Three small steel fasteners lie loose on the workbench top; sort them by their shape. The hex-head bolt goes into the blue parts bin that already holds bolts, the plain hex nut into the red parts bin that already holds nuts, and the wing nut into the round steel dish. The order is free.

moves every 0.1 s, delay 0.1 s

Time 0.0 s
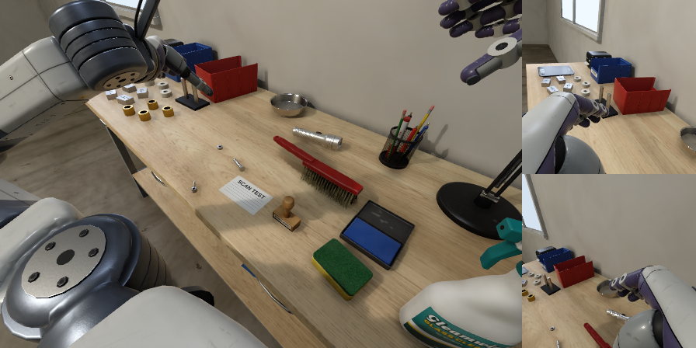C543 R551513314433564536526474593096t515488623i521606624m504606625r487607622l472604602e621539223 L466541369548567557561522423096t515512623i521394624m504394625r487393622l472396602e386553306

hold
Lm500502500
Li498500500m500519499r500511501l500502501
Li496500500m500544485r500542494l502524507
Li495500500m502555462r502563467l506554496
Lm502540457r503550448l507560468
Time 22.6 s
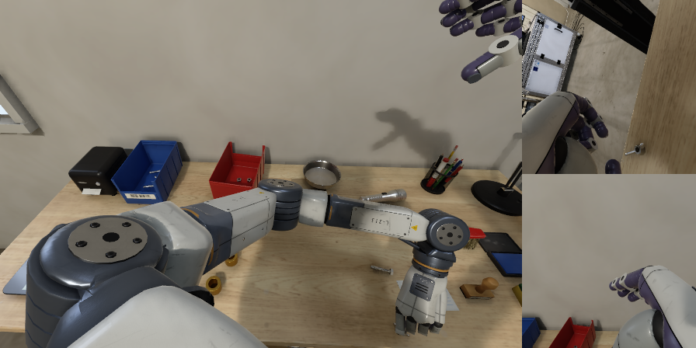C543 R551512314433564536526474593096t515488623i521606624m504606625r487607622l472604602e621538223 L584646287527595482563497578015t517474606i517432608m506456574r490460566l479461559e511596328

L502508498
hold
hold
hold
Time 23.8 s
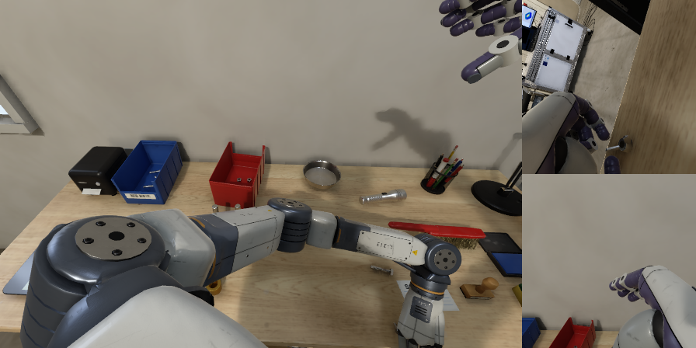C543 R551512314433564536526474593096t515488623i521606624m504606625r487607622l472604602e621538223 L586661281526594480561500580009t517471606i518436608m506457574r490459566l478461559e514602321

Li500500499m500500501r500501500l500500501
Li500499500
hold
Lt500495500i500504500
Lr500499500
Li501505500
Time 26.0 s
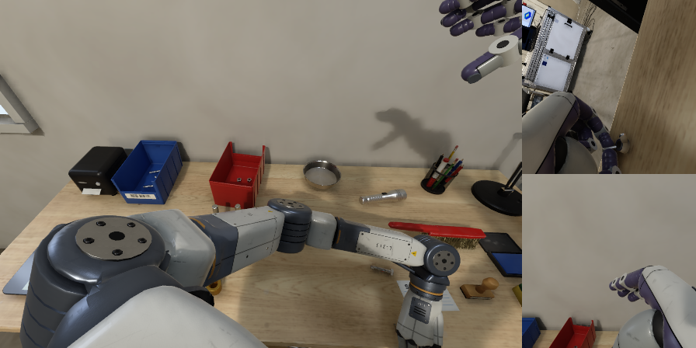C543 R551512314433564536526474593096t515488623i521606624m504606625r487607622l472604602e621538223 L586661281526594480560500580000t518463605i519450607m507456571r490460562l479461556e514602321

L499488502500498500500i501506497m500500497r500500497l500499498
L497483507499494501500
L495481514498490501500m500500497r500499497l500500498
L491482525498487501500
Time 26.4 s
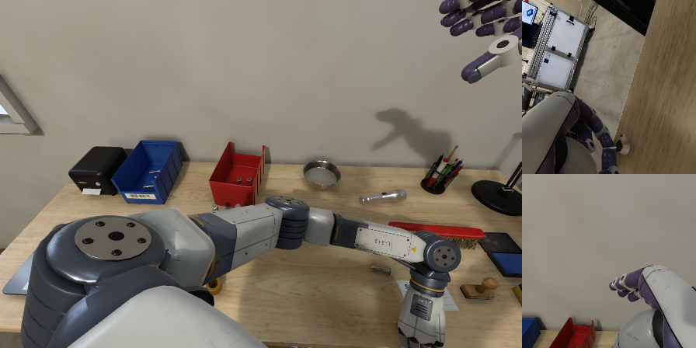C543 R551512314433564536526474593096t515488623i521606624m504606625r487607622l472604602e621539223 L586656283527594481556501583000t517463606i519450608m507456567r491460559l479460554e510601325

L488485532498486501500m500500497l500499498
L488488532498487501500m500500497r499499499
L490492525498490501500
L494495514499494501500
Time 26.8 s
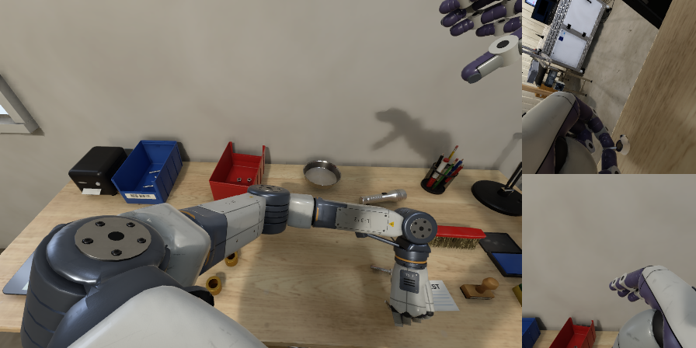C543 R551512314433564536526474593096t515488623i521606624m504606625r487607622l472604602e622538223 L582651295529594484540504591000t517463606i519450608m507456564r490459557l478459552e501600332

Lm500499499r500499499l500499499
hold
hold
hold
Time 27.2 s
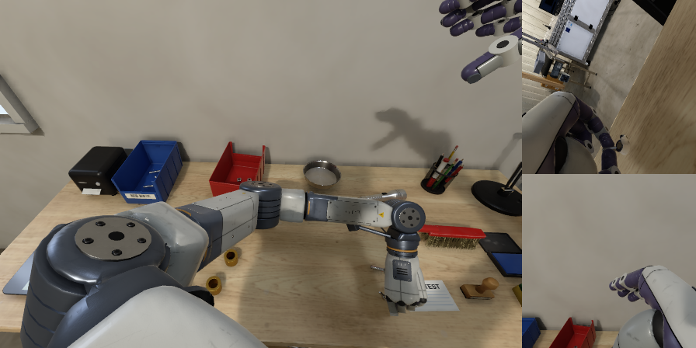C543 R551512314433564536526474593096t515488623i521606624m504606625r487607622l472604602e621539223 L581650297529594484537504593000t517463606i519450608m507455562r490458556l478458551e500600333

L499498503501496500500
L499496507502490501500
L496494521503484501500
L493493535504480501500
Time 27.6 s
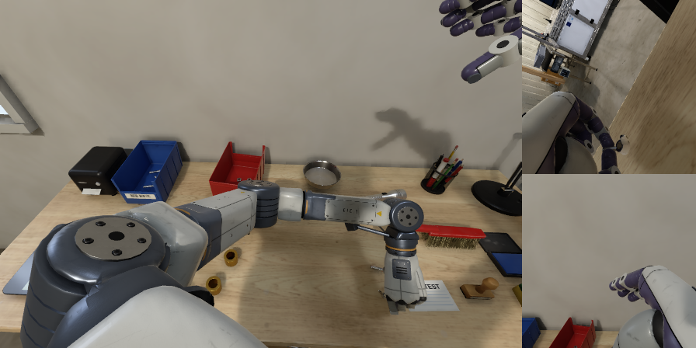C543 R551512314433564536526474593096t515488623i521606624m504606625r487607622l472604602e621538223 L580649299529595488529503596000t517463606i519450608m507455562r490458556l478458551e496600336

L490495549504479500500
L489497555504479499500
L489498558504477498500
L489498557504475498500
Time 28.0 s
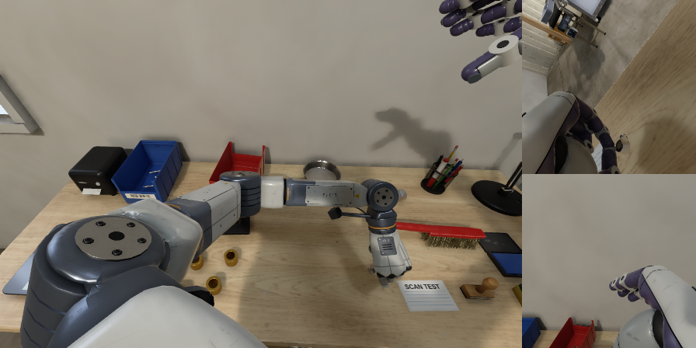C543 R551512314433564536526474593096t515488623i521606624m504606625r487607622l472604602e621538223 L577647319531595503500497600000t517463606i519450608m507455562r490458556l478458551e484597342

L491497557503474498500
L491497559500472497500
L492496559497471497500
L493496559496471497500
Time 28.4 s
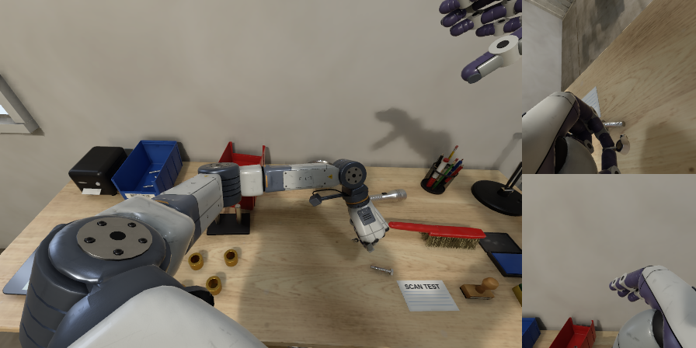C543 R551512314433564536526474593096t515488623i521606624m504606625r487607622l472604602e621539223 L573646343530594516463496593000t517463606i519450608m507455562r490458556l478458551e473595345

L494495560495471497500
L494495559495471497500
L494495559496470496500
L493495559496470496500
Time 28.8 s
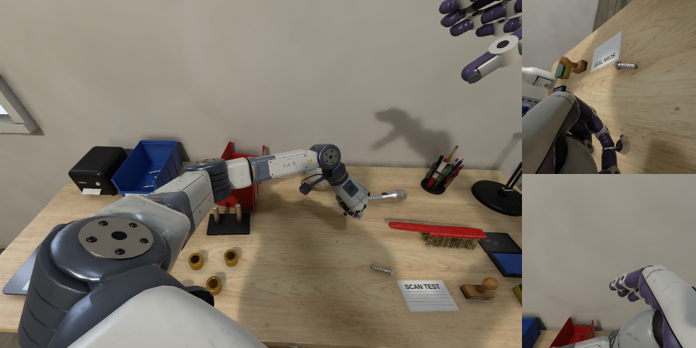C543 R551512314433564536526474593096t515488623i521606624m504606625r487607622l472604602e621538223 L571644367526594520430504571000t517463606i519450608m507455562r490458556l478458551e468593347

L492495558497470498500
L492494558497470501500
L493494556498470503500
L493494557499470504500
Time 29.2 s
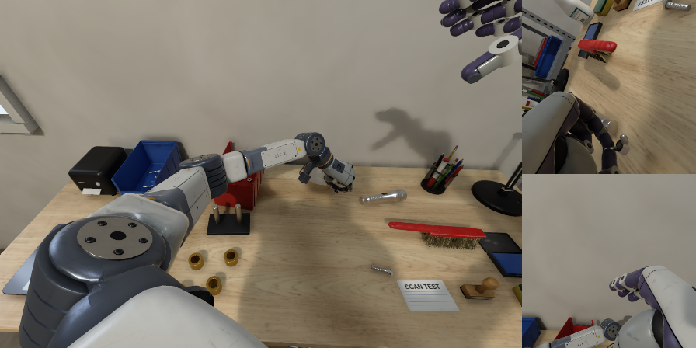C543 R551512314433564536526474593096t515488623i521606624m504606625r487607622l472604602e622538223 L567642390518595525407508537000t517463606i519450608m507455562r490458556l478458551e469590348

L492496556501472505500
L492499554502473504500
L494506544503474504500
L496510532503476503500
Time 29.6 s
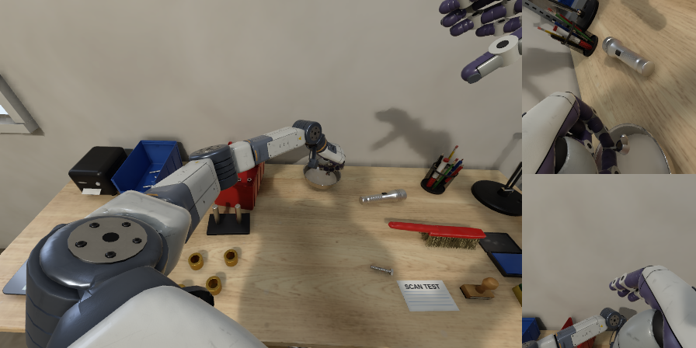C543 R551512314433564536526474593096t515488623i521606624m504606625r487607622l472604602e621538223 L563641412502596529400503498000t517463606i519450608m507455562r490458556l478458551e477585349

L499512517503481503500
L501509507503487502500
L501506501503493502500
hold
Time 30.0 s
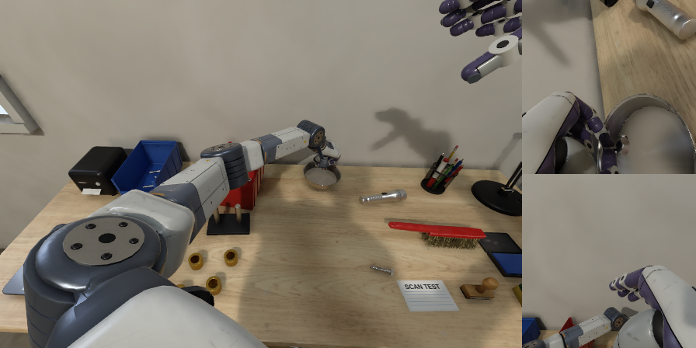C543 R551512314433564536526474593096t515488623i521606624m504606625r487607622l472604602e621538223 L562645419492595531403500475000t517463606i519450608m507455562r490458556l478458551e480585349

hold
L500500500500500500500
hold
L497504499
L493512498
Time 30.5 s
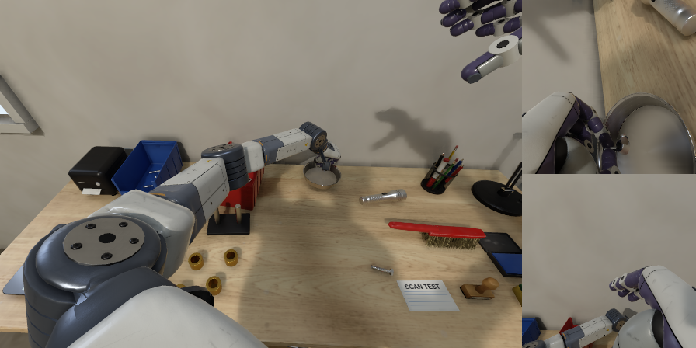C543 R551512314433564536526474593096t515488623i521606624m504606625r487607622l472604602e621538223 L562645419491594532404500474000t517463606i519450608m507455562r490458556l478458551e480586349

L489519497
L489523497
L492522498
L496519499
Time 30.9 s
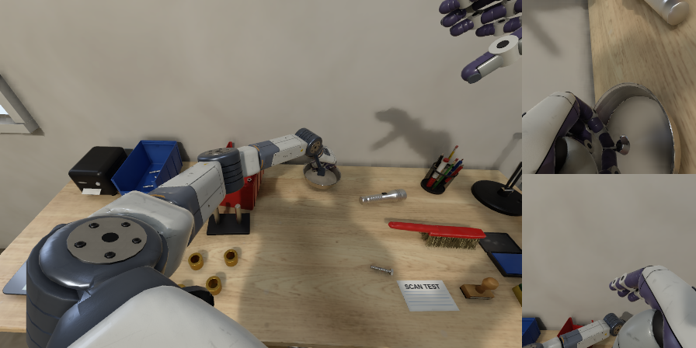C543 R551512314433564536526474593096t515488623i521606624m504606625r487607622l472604602e622538223 L558654418491594532404500474000t517463606i519450608m507455562r490458556l478458551e477589347

L500513499t501497499i501503498
Lt500501500i500501500
Lt500502500i500498500
L500500500t500504500i499496500
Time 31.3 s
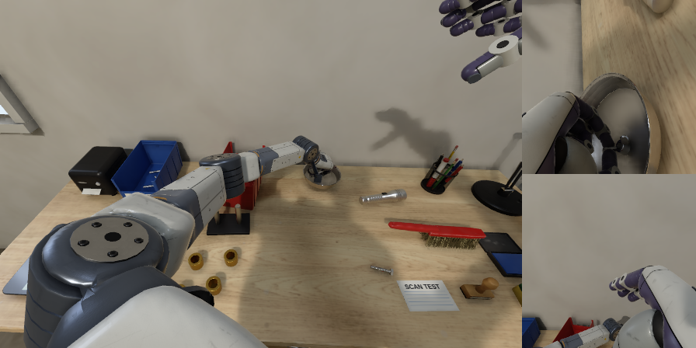C543 R551512314433564536526474593096t515488623i521606624m504606625r487607622l472604602e621538223 L558657418491594532404500474000t517464606i519449608m507455562r490458556l478458551e478591347

Lt500508501i498488500m500501503r500501502l500501501
Lm500501506r500503503l501502505
Lt500501500i499494500r500501506l500501503
Lt501497500m499500506r500501504l501502505
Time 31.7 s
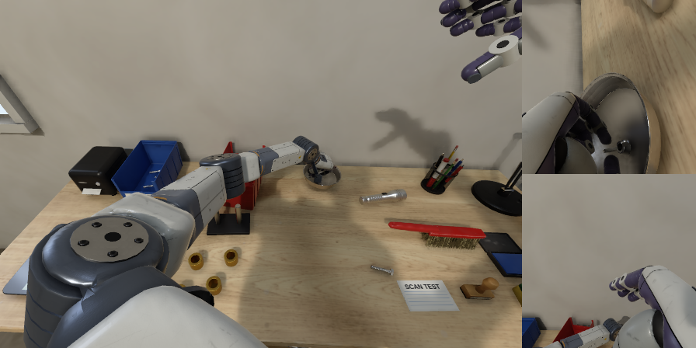C543 R551512314433564536526474593096t515488623i521606624m504606625r487607622l472604602e621538223 L558657418491594532403500474009t517472607i518438608m507456567r490460559l478459554e478591347

Lm499500506r500500503l500501504
Lm500500502r500500502
Lm500500502r500500502l500500502
Lm500500502r500500502
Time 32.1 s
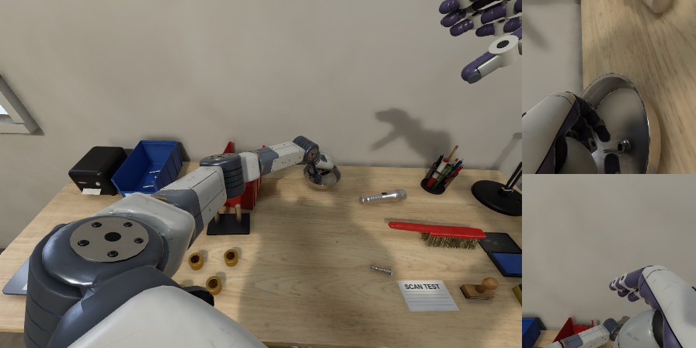C543 R551512314433564536526474593096t515488623i521606624m504606625r487607622l472604602e621538223 L558657418491594532403500474006t518468607i518438608m506456573r490460564l478461559e478591347

Lm500500502r500500502l501500501
L500499500m500500502r500500502
L500491500m500500501
L500482499500503500500
L500472495499511498500
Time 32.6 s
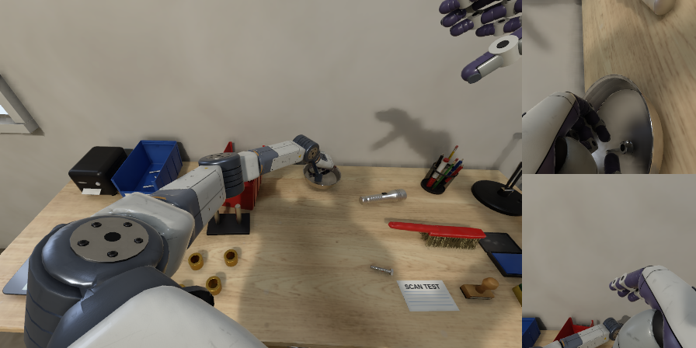C543 R551512314433564536526474593096t515488623i521606624m504606625r487607622l472604602e621538223 L558654417492594532403500475006t518468607i518438608m506456574r490460566l479461559e477590347

L501468489497519497500t500501500i500499500
L505470476497524497500
L509477463498527496500t500502500i500498500
L512487452500528496500
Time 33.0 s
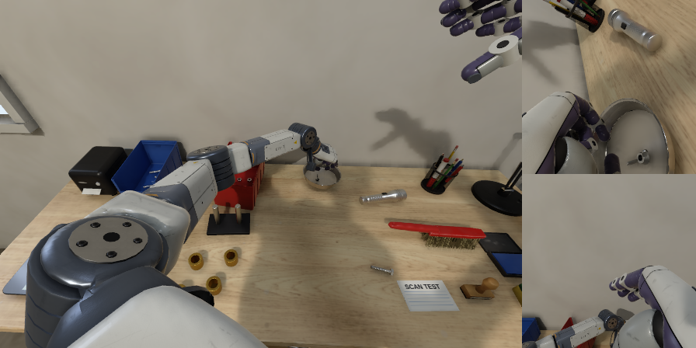C543 R551512314433564536526474593096t515488623i521606624m504606625r487607622l472604602e621538223 L560643409505595530400504504007t518469607i518437608m506456574r490460566l479461559e470587349

L514494446500528496500t500502500
L515499443501527497500
L515501444501527497500i500499500
L517502445501528499500t500501500
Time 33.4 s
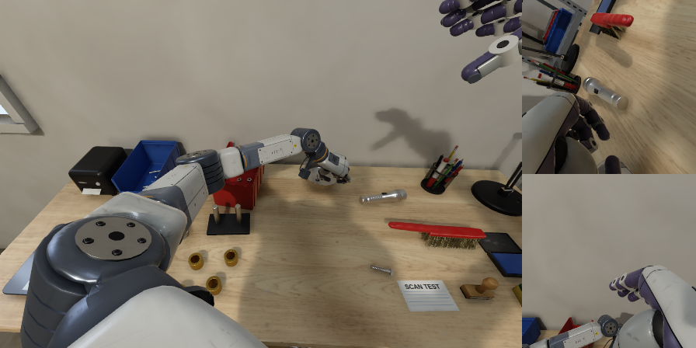C543 R551512314433564536526474593096t515488623i521606624m504606625r487607622l472604602e621539223 L566641387520594527409507541009t518471607i518436608m506456574r490460566l479461559e465591348

L518502446501529501500t500501500i500498500
L519502446502529502500
L519502446502529502500t500502500
L519502446502530502500
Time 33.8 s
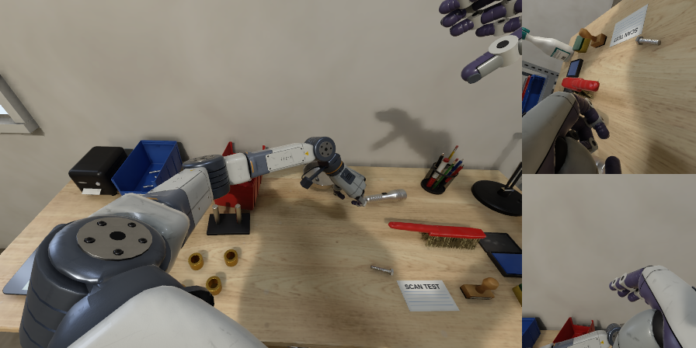C543 R551512314433564536526474593096t515488623i521606624m504606625r487607622l472604602e621538223 L574642365528594520432504573012t518472607i518434608m506456574r490460566l479461559e471593347

L519501447502529502500i499499500
L518501447501529502500
L518501446500528502500t499501500
L517502446500526501500
